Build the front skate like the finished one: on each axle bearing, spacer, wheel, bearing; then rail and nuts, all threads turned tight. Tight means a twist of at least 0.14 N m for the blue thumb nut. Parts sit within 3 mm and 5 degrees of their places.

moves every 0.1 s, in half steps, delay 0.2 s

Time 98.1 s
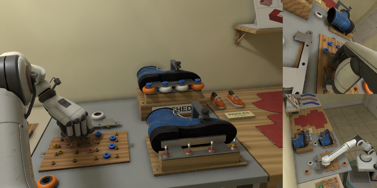C522 R433627446500600500595500468010t525544655i525589656m509562605r486557594l470555585e432536357

Rt499503500i500497500
Rt500505500i501495500
hold
Rt500504500i500495500
Ri500495500
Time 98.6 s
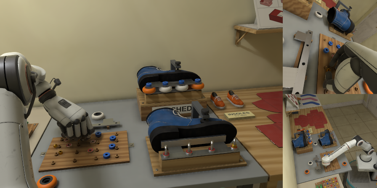C522 R433627446500600500595500468007t524546655i525587657m509562605r486557594l470555585e432536357

Rt500502500i500495500
Rt500503500i501495500
Rt500504500i501495500
Rt500500499i501494500
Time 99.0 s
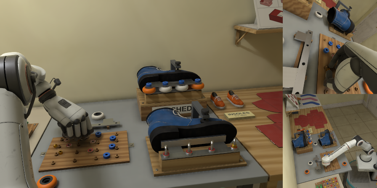C522 R433627446500600500595500468000t524550655i526582657m509562605r486557594l470555585e432536357

Rt500502498i500497498m500500499r500500499l500500499
Rt501503498i501497497m500500497r500500497l500501497
Rt501507497i500496497m500500496r500500496
Rt501507498m500500495r500500496l501501496
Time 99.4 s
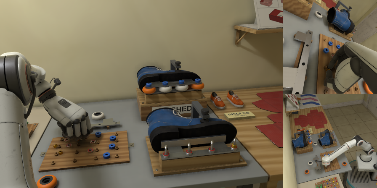C522 R433627446500600500595500468000t524550655i526578658m509562605r486557594l470555584e432536357

Ri500495498m500500495r500500496l501501496
Rt501508497m500500496r500500496
Ri501494497m500500496r500501496l500501497
R501498496t501508496i501493497m500500496r500501497l500501497
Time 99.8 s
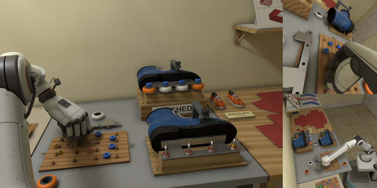C522 R433627446500600500595500468000t524551655i526579657m509562599r486557589l470557580e432536357

R499494494t502509496m500501496r500501497l500501497
R499488494i502492496m500501496r499501497l500501497
R501480494t501506497i501495497m500501497r499501497l500501497
R513470492500498500500t501505498i501496498m500501497r499501497
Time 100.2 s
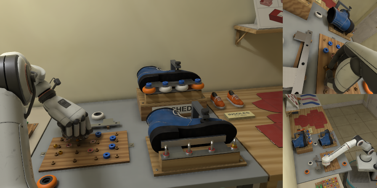C522 R433627445500600500595500467000t524551655i526579657m509562594r486558584l470558576e432536357

R530462486500496500500r500502498
R555454478500490500500
R576452470500482500500t501506497i501495497r500502499
R587450466500478500500t501507497i501494497
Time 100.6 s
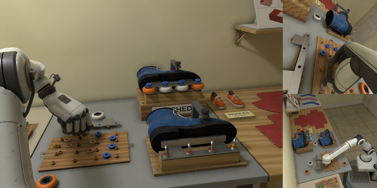C522 R435621444500600500595500469000t525552655i526579657m509564590r486559581l469559573e434533354

R591452463500478500500t501508496i501493496m500500499
R593452463500478498500t501509496i501492496r500501499
R595450463500476498500t501510495i501491495
R595450463500476498500i502491495
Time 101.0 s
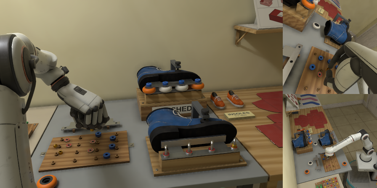C522 R453611437499600500599501484000t525552655i526579657m509564590r486561580l469559573e442523339

R593450463500478498500
R593450463502478498500l500501499
R595450463502476498500
R595454463502476498500
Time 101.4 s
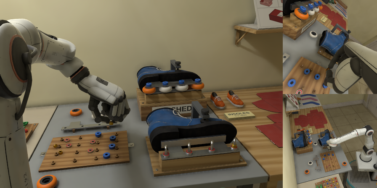C522 R473601429499600499600501501000t525552655i526579657m509564589r486561580l469559573e449517323

R597460462499478496500
R601472461499478496500
R603482461502478498500
R604490459502478498500
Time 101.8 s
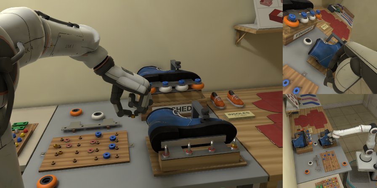C522 R493591422499600499598501519000t525552655i526579657m509564589r486562579l469560572e451515309

R604494459502476498500
R603498461502476498500
R605502461501478496500
R601512461501480496500
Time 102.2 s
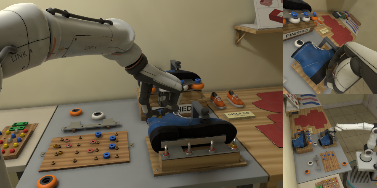C522 R515589413499600499593502537000t525552655i526579657m509564589r486562579l469560572e450515301

R597524462502480498500
R582534469502482498500
R565540476502484498500
R546540484502490498500
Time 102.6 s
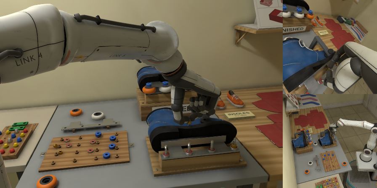C522 R536592405499600499585501552000t525552655i526579657m509564589r486562579l469560572e450515302

R533532490
R517518495
hold
Rt501509496i501492496
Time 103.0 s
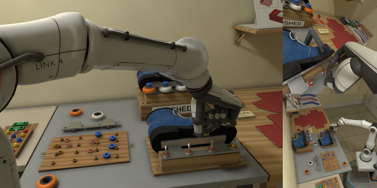C522 R547600402499600500581501559000t525552655i526579657m509564589r486562579l468560572e454515306

R498500500500500498500t501506497i501495497
R500500500t501505498i501496498
Rl501499501
Rm500500501r499499500
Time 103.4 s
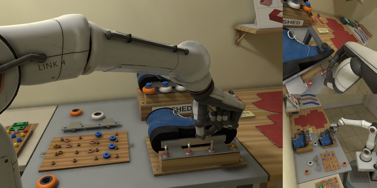C522 R548601401500600500581500559000t525552655i526579657m509564589r486562579l468560572e454515306

hold
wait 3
R508506497
R515514495
R513514496
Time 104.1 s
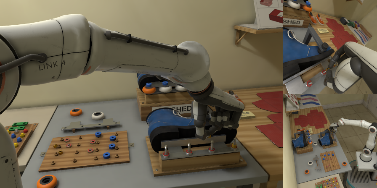C522 R548601402500600500581500559000t525552655i526579657m509564590r485561580l469559573e454515306

R508510499
R504508499
R504508499
hold
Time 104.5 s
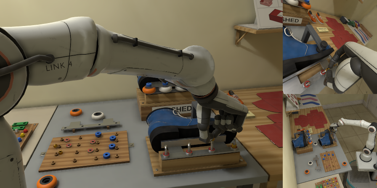C522 R551604401500600499581500559000t525552655i526579657m509564590r485561580l469559573e455515307

hold
hold
R500502498
R500504498
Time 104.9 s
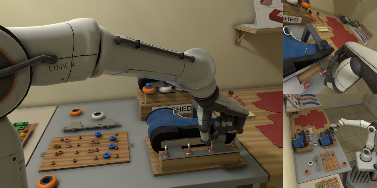C522 R551605401500600500581500559000t525552655i526579657m509564590r485561580l469559573e456515308

hold
hold
hold
R498506498
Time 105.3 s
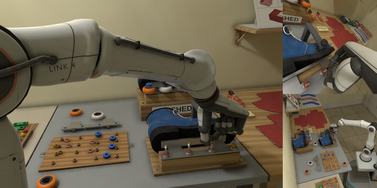C522 R551605401500600500581500559000t525552655i526579657m509564590r485561580l469559573e456515308

R498514498
R500520500
R500522500
R500522498
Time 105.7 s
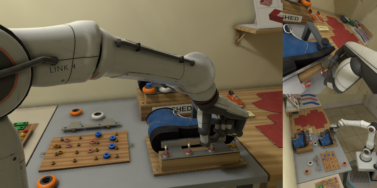C522 R551607401500600500581500559000t525552655i526579657m509564590r485561580l469559573e456515308

R500518498
R500512500
hold
Ri501495498
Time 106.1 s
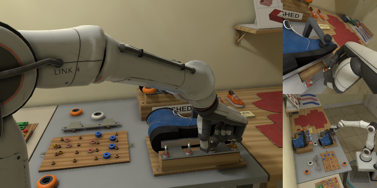C522 R551612401500600500581500559000t525552655i526579657m509564590r485561580l469559573e457516309

R498500498t501506497i501494497
Rt501505498i501495498
Rt500502499i500498499
Rt500499500i500501500l500500501
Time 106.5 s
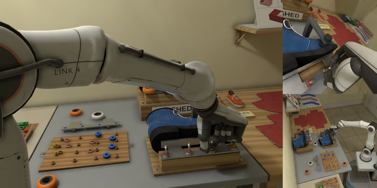C522 R551612401500600500581500559000t525552655i527579657m509564590r485561580l469559573e457516309

Rt500498500l500500501
Rt500497500i500502500l501500500
Rt500497500i500503500l501500500
R500498500t500494500i499507500m500499502r500499502l501499501
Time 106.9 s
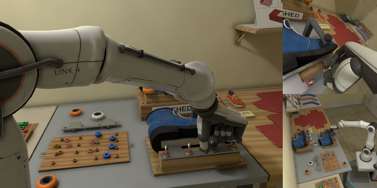C522 R551612401500600500581500559000t525551655i527580657m509564590r485561580l468559573e457516309

Ri499508500m500499508r500498506l501497504
Ri499506500m500500508r500499505l501499504
Rm500500509r501498510l501498507
Rm500499507l501499506
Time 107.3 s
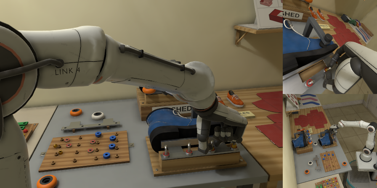C522 R551612401500600500581500559008t525545655i526587657m509562595r485559584l469557576e457516309

Rm500499506r500499507l501499506
hold
R500488498m500500502l501500502
R500474498
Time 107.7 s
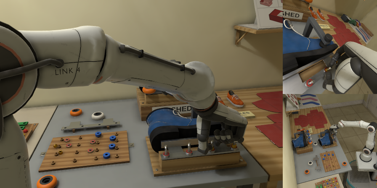C522 R551612401500600500581500559010t525544655i525589657m509562604r486557593l470556583e457516309

R500460500
R496454501i499501499
R482444503500494500500
R465438506500486500500
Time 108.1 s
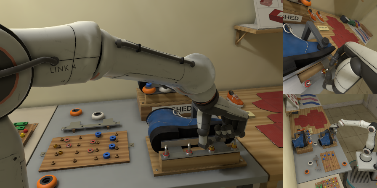C522 R551606401500600500581500559010t525544655i525589657m509562605r486558594l470555584e456515308

R445440510500474500500
R431448512500466500500
R419462515500462502500
R411476516500462502500
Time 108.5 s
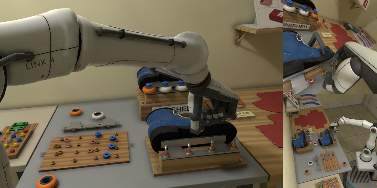C522 R542594403501600500572499569010t525544655i525590656m509562605r486558594l470555584e451515304

R409490516500462502500
R409496516500462502500
R409500516499462504500
R408500519501462504500
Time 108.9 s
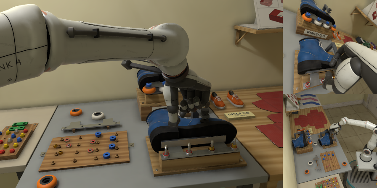C522 R524589406502600500550499587010t525544655i525590656m509562605r486558594l470555584e445516297

R408502519501462504500
R408504517500462502500
R409510516500462502500
R411518516501462504500
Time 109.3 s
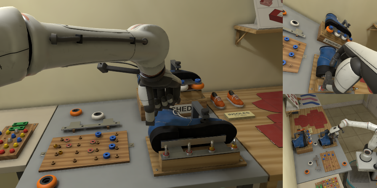C522 R504589410502600500523500597010t525544655i525590656m509562605r486558594l470555584e443516292

R412526518501462504500
R414532518501462504500
R415536515498462502500
R415538515500462502500
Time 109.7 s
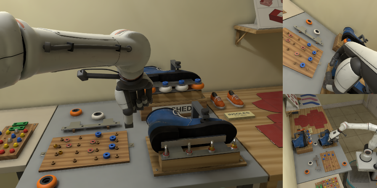C522 R485593413502600500495500600010t525544655i525590656m509562605r486558594l470555584e444516290

R415540515501464504500
R415540515501462504500
R418538517500462502500
R418538517500462502500
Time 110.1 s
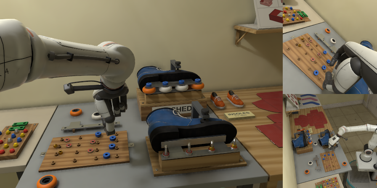C522 R467601417502600500467501594010t525544655i525590656m509562605r486558594l470555584e447516292

R417538515501464504500
R417538515501464504500
R417538515500462502500
R416538517500462502500
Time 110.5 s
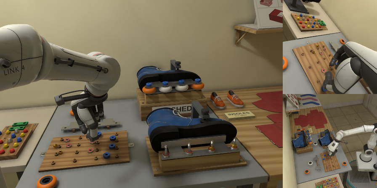C522 R449609420502600500442501581010t525544655i525590656m509562605r486558594l470555584e450515299

R419538515501464504500
R425538514501468504500
R443536510500478502500
R463534507500488502500
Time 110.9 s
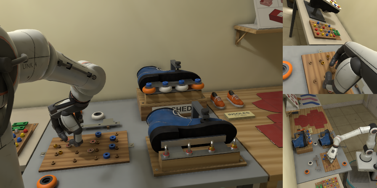C522 R431617424501600500422501562010t525544655i525590656m509562605r486558594l470555584e451515310

R482522503
hold
hold
hold
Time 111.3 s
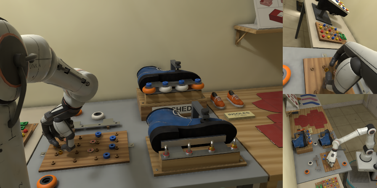C522 R424623425501600500417501555010t525544655i525590656m509562605r486558594l470555584e451516317

hold
R494510501
R489520504
R491522504
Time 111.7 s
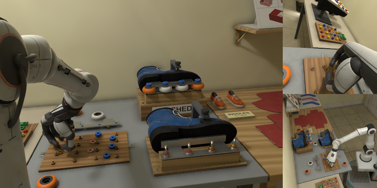C522 R424623425500600500417500556010t525544655i525590656m509562605r486558594l470555584e451516317

R496514501
hold
hold
hold
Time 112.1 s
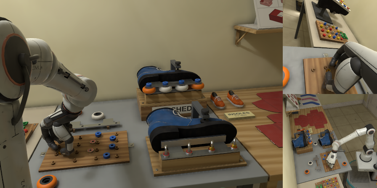C522 R422627426500600500417500556010t525544655i525590656m509562605r486558594l470555584e451517320

Rt499503499i500498500
Rt500505499i501496500
Rt500505500
Ri500495500
Rt500502500i500495500
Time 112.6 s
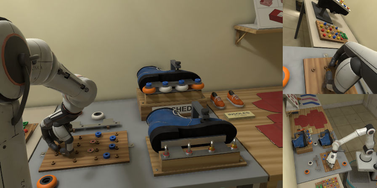C522 R422627426500600500417500556006t524548654i525587656m509562605r486558594l470555584e451517320

Rt499502500
Rt500503500i501495500
Rt500503500i501495500
Rt500504500i500495500
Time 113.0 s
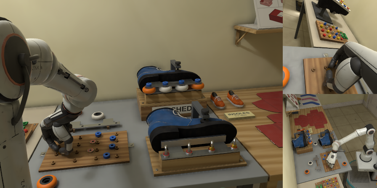C522 R422627426500600500417500556000t524551655i526582657m509562605r486558594l470555584e451517320

Rt500499500i500499500
Rt500503498i500497498m500500499r500500499l500500499
Rt501506496i501494496m500500495r500500496l500500497
Rt501509495i501492495l501501496
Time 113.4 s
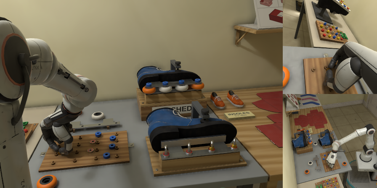C522 R422627426500600500417500556000t524552655i526580657m509562605r486558594l470555584e451517320

Rm500500495r500500496l501501496
Rt502510496i502491496m500500495r500500496l501501496
Rr500501496
Rm500500496r500501496l501501497
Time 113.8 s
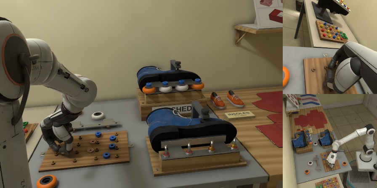C522 R422627426500600500417500556000t524552655i526580657m509562598r486557588l470556579e451517320

Rt501510495m500500496r500501496l500501497
hold
R502500498m500500496r500501496l500501497
hold
